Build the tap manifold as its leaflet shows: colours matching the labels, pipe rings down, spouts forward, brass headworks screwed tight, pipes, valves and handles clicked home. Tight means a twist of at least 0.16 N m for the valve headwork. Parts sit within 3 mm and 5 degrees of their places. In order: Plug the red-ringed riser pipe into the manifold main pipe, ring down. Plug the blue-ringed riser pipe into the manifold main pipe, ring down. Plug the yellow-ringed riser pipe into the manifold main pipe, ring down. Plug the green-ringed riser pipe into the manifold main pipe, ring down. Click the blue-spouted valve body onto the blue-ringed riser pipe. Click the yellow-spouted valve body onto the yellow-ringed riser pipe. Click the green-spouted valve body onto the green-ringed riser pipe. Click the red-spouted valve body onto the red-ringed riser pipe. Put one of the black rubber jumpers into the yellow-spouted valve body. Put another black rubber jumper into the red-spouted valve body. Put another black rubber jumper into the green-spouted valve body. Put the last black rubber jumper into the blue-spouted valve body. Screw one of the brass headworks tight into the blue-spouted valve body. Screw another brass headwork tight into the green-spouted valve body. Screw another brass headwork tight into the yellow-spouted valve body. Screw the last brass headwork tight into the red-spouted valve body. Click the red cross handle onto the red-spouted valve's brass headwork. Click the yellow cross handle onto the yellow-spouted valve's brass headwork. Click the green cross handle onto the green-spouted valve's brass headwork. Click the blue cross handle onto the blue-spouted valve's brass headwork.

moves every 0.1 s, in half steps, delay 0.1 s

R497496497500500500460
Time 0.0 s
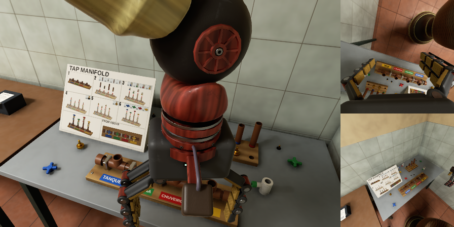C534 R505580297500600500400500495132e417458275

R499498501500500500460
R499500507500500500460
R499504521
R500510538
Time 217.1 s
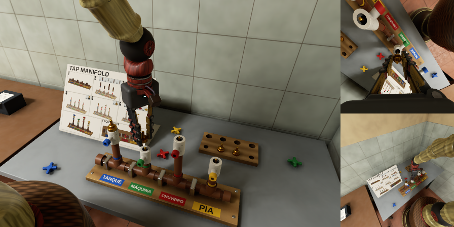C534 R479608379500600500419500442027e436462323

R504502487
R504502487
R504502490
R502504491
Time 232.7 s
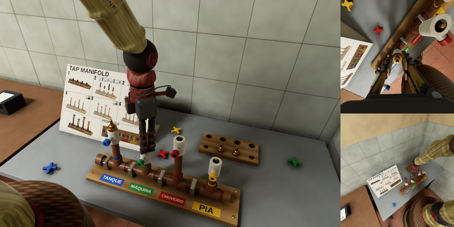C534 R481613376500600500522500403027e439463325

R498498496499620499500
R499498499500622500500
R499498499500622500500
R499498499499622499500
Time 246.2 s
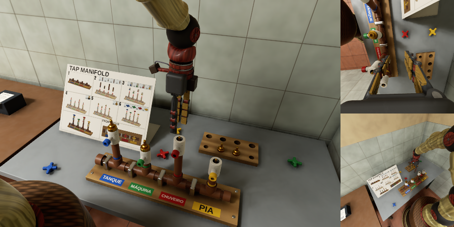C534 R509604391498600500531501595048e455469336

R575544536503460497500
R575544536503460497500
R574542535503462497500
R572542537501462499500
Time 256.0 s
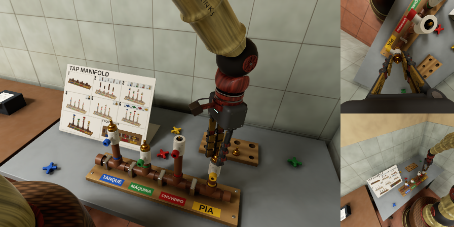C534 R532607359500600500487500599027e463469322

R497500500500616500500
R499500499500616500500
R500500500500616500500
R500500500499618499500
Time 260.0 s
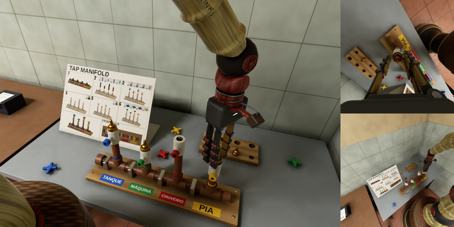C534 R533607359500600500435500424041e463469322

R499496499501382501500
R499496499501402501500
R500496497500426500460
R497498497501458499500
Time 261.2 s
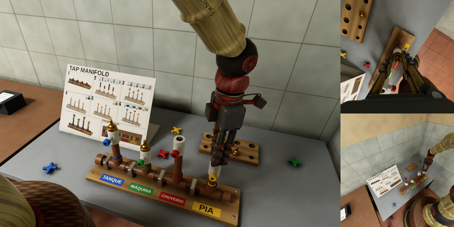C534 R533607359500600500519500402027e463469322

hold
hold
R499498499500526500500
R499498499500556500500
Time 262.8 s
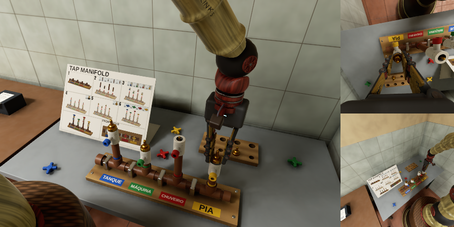C534 R533607359500600500421500561026e463469322

R499498499500620500500
R499498499500622500500
R499498499500622500500
R499498499500622500500
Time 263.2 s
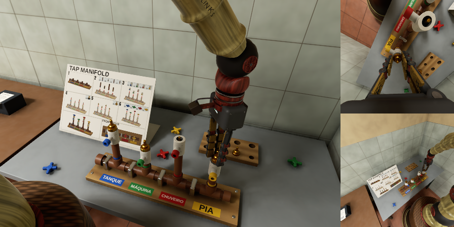C534 R533607359500600500495500600026e463469322

R499498499500622500500
R499498499500622500500
R499498499500622500500
R499498499500622500500
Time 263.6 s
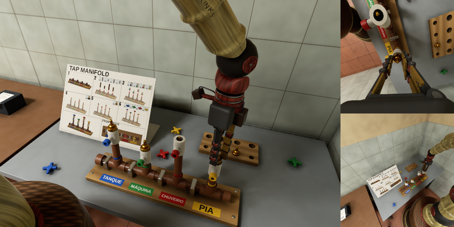C534 R533607359500600500573500568026e463469322

R499498499500622500500
R499498499500622500500
R499498499500622500500
R499498499500618500500
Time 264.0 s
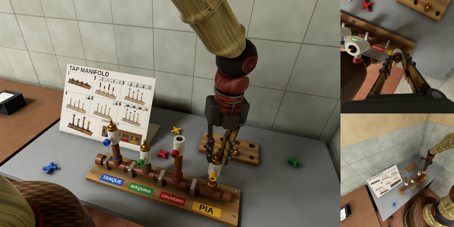C534 R533607359500600500599500487026e463469322

R499498499500600500500
R500498497500576500514
R500498497500542500500
R500498497500516500500
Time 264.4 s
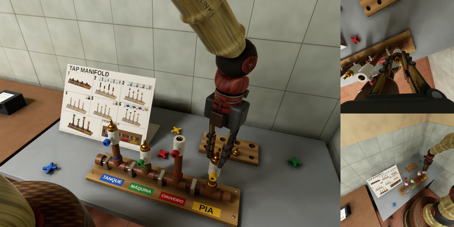C534 R533607359500600500571500430026e463469322

hold
hold
hold
hold
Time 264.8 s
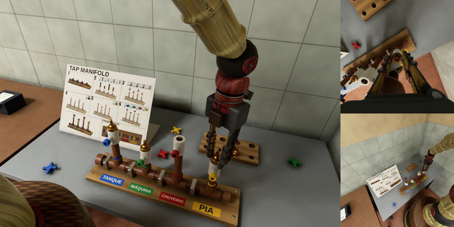C534 R533607359500600500569500428040e463469322

hold
hold
hold
R499496499500496500500
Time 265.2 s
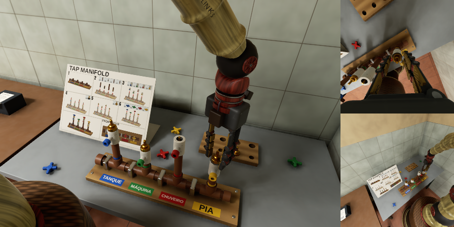C534 R533607359500600500569500428041e463469322

R499496499500474500500
R497496497500446500500
R497496497500414500500
R497496497500390500500
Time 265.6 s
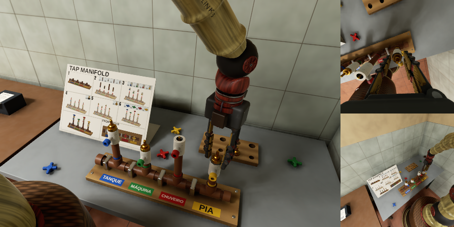C534 R533607359500600500590500457041e463469322

R499496499501380501500
R499498499501378501500
R499498499500380500500
R497496497500378500500
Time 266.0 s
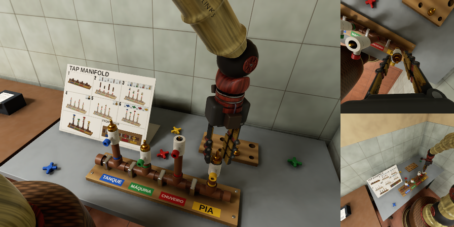C534 R533607359500600500592500540041e463469322

R497496497501378501500
R497496497501378501500
R500496497501380499500
R499496499501380499500
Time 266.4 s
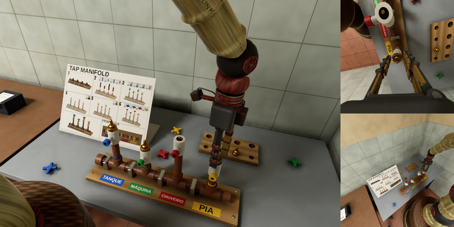C534 R533607359500600500528500596041e463469322

R497496497500378500500
R497498497500378500500
R499498499500378500500
R499498499500378500500
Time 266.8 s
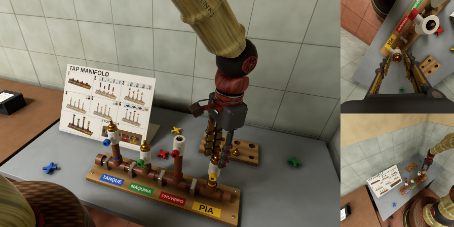C534 R533607359500600500445500583041e463469322

R499496499500378500500
R497496497500380500500
R497496497500380500500
R497496497501378501500
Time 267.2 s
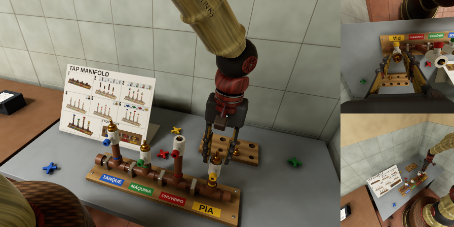C534 R533607359500600500401500512041e463469322

R500496497501378501500
R500496497500378500500
R499498499501378499500
R496498499501380499500
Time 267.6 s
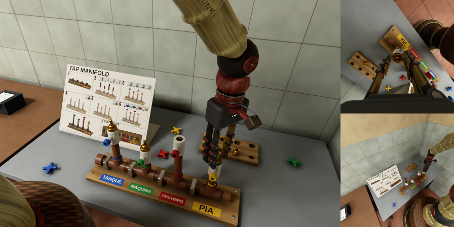C534 R533607359500600500427500431041e463469322

R497496497500380500500
R499496499500382500500
R499496499500400500500
R497498497500424500460
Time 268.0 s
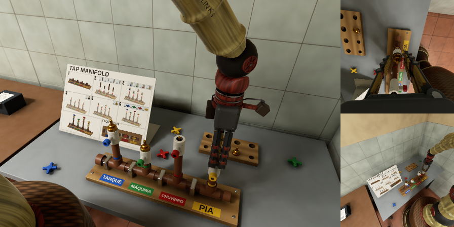C534 R533607359500600500500500400041e463469322

R497496497501458501500
R497496497501484501500
R500496497
hold
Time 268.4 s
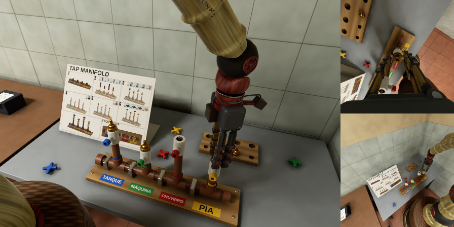C534 R533607359500600500519500402038e463469322

hold
hold
hold
hold
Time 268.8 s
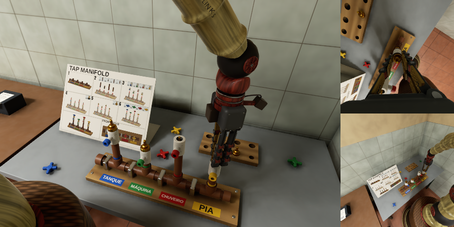C534 R533607359500600500519500402028e463469322

hold
hold
hold
R497496497500528500500
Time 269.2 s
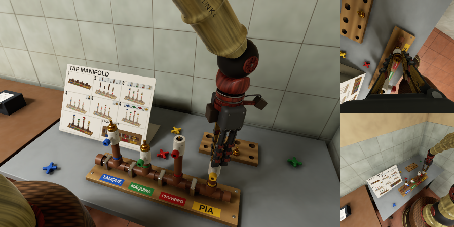C534 R533607359500600500519500402027e463469322

R497496497499558499500
R499496499499588499500
R499496499500608500500
R497496497500618500500
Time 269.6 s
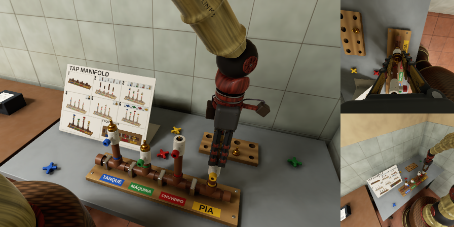C534 R533607359500600500463500407027e463469322

R497496497500622500500
R499496499499622499500
R499496499500622500500
R499496499500622500500
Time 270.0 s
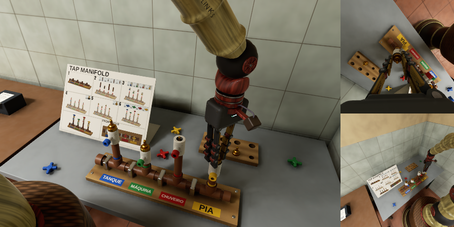C534 R533607359500600500405500469027e463469322

R499496499500622500500
R499496499500622500500
R499496499500622500500
R499496499500622500500
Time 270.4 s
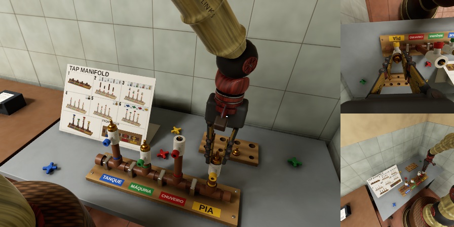C534 R533607359500600500415500553027e463469322

R499496499500622500500
R499496499500622500500
R499496499499622499500
R499496499499620499500
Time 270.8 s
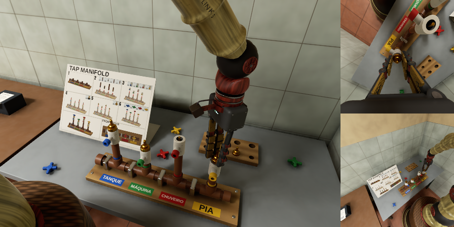C534 R533607359500600500485500599027e463469322

R499496499500620500500
R499496499500622500500
R499496499500622500500
R497496497499622499500
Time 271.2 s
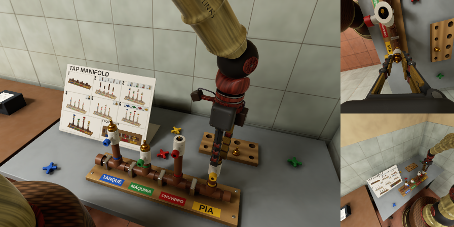C534 R533607359500600500566500575026e463469322

R497496497499622499500
R499496499500622500500
R499496499500622500500
R499496499500622500500
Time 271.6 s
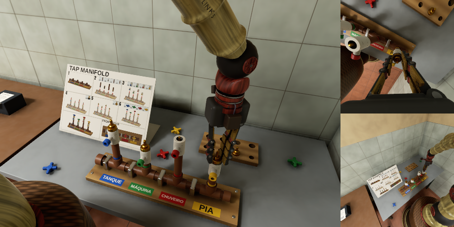C534 R533608359500600500600500498026e463469322

R499496499499618499500
R499496499499600499500
R499496499500576500514
R499496499501542499500
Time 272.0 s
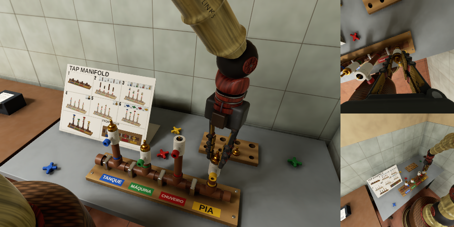C534 R533608359500600500574500433026e463469322

R499496499501516499500
hold
R499496499500500500500
hold
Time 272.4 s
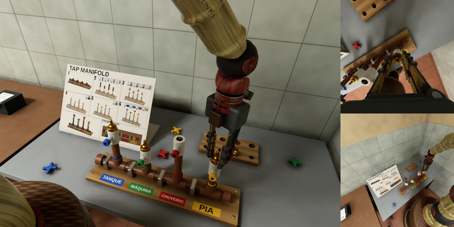C534 R533607359500600500569500428039e463469322

hold
hold
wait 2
R497498497500496500500
R497498497500474500500
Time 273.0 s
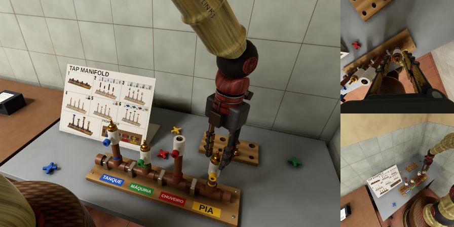C534 R533608359500600500570500428041e463469322

R497496497500446500500
R499496499500416500500
R499496499500394500500
R497496497500384500500
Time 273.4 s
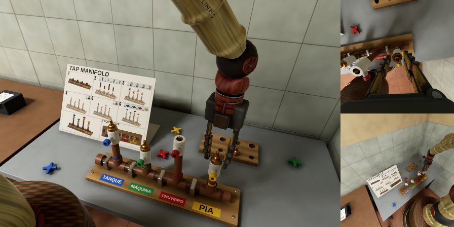C534 R533608359500600500597500475041e463469322

R497496497501382501500
R497496497501382501500
R500498497501380499500
R500498497501380499500
